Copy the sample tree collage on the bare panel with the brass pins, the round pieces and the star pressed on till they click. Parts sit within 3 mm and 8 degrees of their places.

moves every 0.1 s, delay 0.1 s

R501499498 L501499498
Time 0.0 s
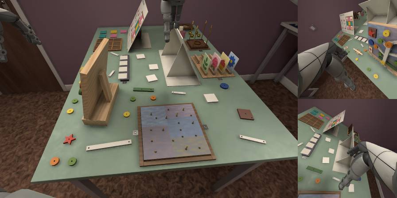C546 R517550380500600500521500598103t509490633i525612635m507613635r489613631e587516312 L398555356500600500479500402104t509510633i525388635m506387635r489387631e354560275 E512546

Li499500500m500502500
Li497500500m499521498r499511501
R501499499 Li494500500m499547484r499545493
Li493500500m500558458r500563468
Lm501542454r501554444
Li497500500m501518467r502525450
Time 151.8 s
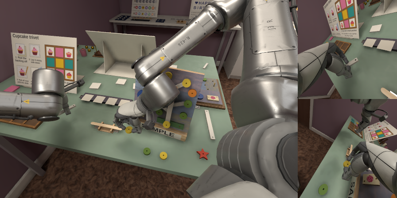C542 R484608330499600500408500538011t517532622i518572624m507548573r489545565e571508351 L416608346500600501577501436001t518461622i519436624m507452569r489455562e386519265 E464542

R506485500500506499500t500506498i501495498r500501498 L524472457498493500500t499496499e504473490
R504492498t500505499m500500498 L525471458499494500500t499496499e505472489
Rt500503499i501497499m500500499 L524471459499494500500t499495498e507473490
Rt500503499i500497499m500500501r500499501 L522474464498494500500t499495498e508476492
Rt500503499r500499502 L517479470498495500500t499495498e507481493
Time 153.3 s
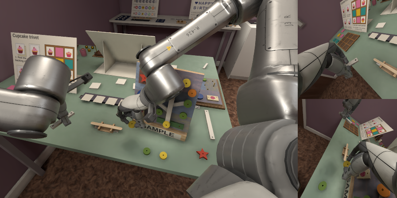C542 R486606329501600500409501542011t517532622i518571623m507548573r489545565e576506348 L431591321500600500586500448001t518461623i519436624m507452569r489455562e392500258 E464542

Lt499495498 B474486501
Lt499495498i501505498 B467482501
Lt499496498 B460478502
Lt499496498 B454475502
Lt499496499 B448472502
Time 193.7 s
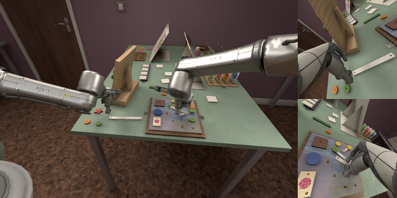C538 R535617376501600500552500585001t518539622i519564624m507548570r489545562e578523303 L448617381500600500506500400021t515475623i517423624m507453580r489457571e376534314 E523537

R492509501 L454509519500504500500
L464509520501504500500
R500502499 L475511516501505500500
L486513510501504501500
L494511505500503500500
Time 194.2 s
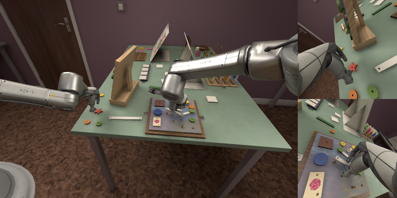C538 R532620377500600500553500585001t518539622i519564624m507548570r489545562e575525304 L431624390500600500498500400021t515475623i517423624m507453580r489457571e372534308 E523537

Rt500504498i501495498r499501499
L500500499
hold
hold
hold
hold
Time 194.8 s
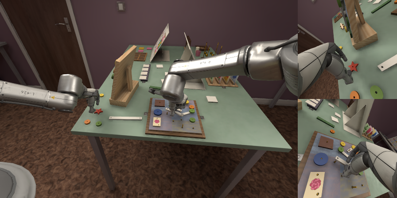C538 R532620377500600500553500585001t518539622i519564623m507548570r489546561e575525304 L430625391500600499497499400021t515475623i517423624m507453580r489457571e372535308 E523537

hold
R502499498 L502498499
hold
Rt500504499
Rt500504499
Rt500504498
Rt500504498
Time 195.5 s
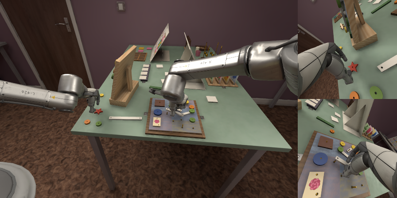C538 R533620376500600500553500585001t518539622i519564623m507548570r489546561e575525304 L430625391500600499497499400021t515475623i517423624m507453580r489457571e372535308 E523537

R501503498501501501500t500504498
R500506497502502501500t499505499
R500507497t499505499
R500504498t499505499
R502503499t500505498
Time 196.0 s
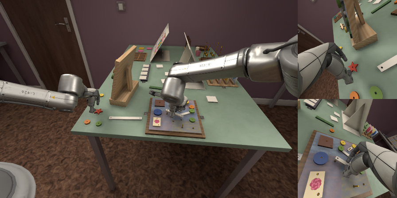C538 R533623376500600501554499584001t518539622i519564623m507548570r489546561e575526304 L430625391500600499497499400021t515475623i517423624m507453580r489457571e372535308 E523537

R502502500t500505498
R502503499t499504498
R501504499t499504499
R500505499t499504499
R500505499t499505499
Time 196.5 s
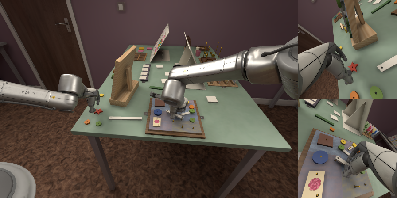C538 R533625376500600501554499584001t518539622i519564623m507548570r489546561e575528305 L430625391500600499497499400021t515475623i517423624m507453580r489457571e372535308 E523537

R500506498t499505498
R500505498t500505498
Rt499505498
R501500499t499505499
Rt499505499i500496499
